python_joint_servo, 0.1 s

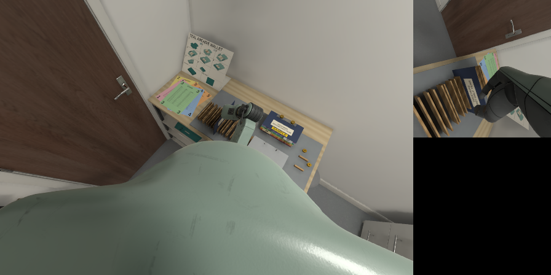R joints 16 8 111 -149 93 81, 594 -52 1005, 48 -25 -84, 19 97 -17, 8, tips 19 37 148, 21 76 150, 8 52 90, -13 48 80. Torso joints 779. Base. Camera 90 11 1737, 42 8 -90, 18 -98 0
arm.servo_j([0.284, 0.146, 1.934, -2.609, 1.626, 1.412])
arm.gripper.move(0.008)
arm.move_thumb(0.019, 0.037, 0.148)
arm.move_index(0.021, 0.076, 0.150)
arm.move_middle(0.008, 0.052, 0.090)
arm.move_ring(-0.013, 0.048, 0.080)
torso.move(0.779)
base.move(0.000, 0.000, 0.000)

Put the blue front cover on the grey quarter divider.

arm.servo_j([0.233, 0.196, 1.852, -2.610, 1.532, 1.594])
arm.move_ring(-0.014, 0.048, 0.080)
